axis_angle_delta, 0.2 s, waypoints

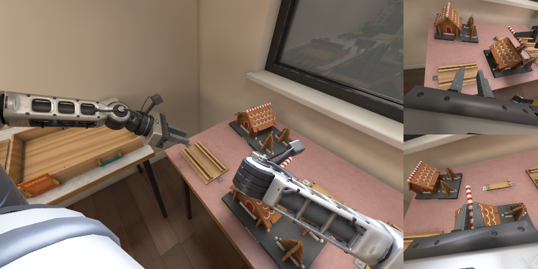R 470 -1 172, 76 -25 -60, -32 -95 -1, 11. L 430 300 184, 58 -58 -57, -70 -71 1, 28. Base. Camera 112 43 568, 63 38 -68, 51 -86 0

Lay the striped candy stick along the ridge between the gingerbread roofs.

right position: -2.0 1.1 -0.5; rotation: 0.05 0.50 -0.86 4.9; gripper: 0.8
left position: 0.0 -0.1 0.0
base: 0.1 0.0 0.0
